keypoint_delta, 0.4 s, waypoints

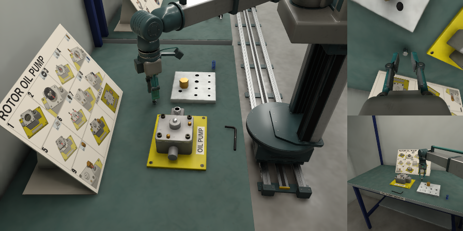R -87 565 749, 0 100 0, 38 0 -93, 30. Base. Camera 1477, -2 67 74, 100 3 0

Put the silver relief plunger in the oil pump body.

R500518499501499501501499501 B500500500
